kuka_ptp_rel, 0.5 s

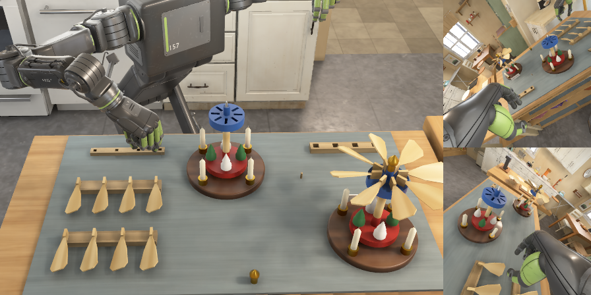R joints 109 70 -88 91 112 -76 -21, 484 -340 202, -2 2 -100, 72 70 0, 19, tips 15 22 125, 15 69 126, 6 44 74, -10 40 66, -22 40 59. L joints 109 70 -57 115 106 -97 23, 360 268 310, 0 0 -100, -87 49 0, 32, tips 15 -23 124, 24 -71 125, 6 -70 126, -10 -40 66, -21 -39 60. Torso joints 359. Base. Camera 1348 -704 1008, -63 42 -66, 55 83 0

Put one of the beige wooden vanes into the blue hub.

R: PTP_REL {A1 -12.27, A2 -15.45, A3 -1.60, A4 -35.60, A5 9.87, A6 -1.43, A7 -34.48}
R: GRIP(0.9)
R: SET_thumb({thumb_x 0.0, thumb_y 7.8, thumb_z -1.5})
R: SET_index({index_x 0.7, index_y -7.8, index_z -1.8})
R: SET_middle({middle_x 0.3, middle_y -0.1, middle_z -2.8})
R: SET_ring({ring_x 0.0, ring_y 0.0, ring_z -2.1})
R: SET_little({little_x 0.4, little_y 0.0, little_z -1.0})
L: PTP_REL {A1 0.20, A2 -0.14, A3 0.08, A4 -0.18, A5 0.09, A6 -0.23, A7 0.04}
L: GRIP(32.6)
SET_torso({t1 -1.4})
